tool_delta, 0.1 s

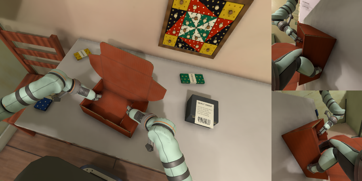R 41 612 269, 12 87 49, -87 -15 47, 45, tips 12 11 104, 18 71 105, 3 66 105. L -155 637 375, 19 84 51, -91 -5 42, 4, tips 10 -33 103, 18 -49 104, 4 -49 105. Base. Camera 659, 5 84 54, 100 -6 0

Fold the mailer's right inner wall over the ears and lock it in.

R502497507505497497491t501506499i500495500m500498500 L500499501500500500496t505475488i500510496m500510496 B500500500
